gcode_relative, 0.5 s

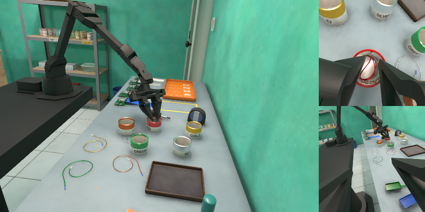R 307 -283 221, 14 95 -29, 99 -12 9, 66. L 560 276 55, 38 -46 -80, -76 -65 1, 22. Camera 624 -410 407, -6 91 -40, 99 10 7

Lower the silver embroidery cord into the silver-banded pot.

T2 G91 G1 X-8.2 Y-21.5 Z19.6 A0.8 B-0.4 C-18.1 S22.3
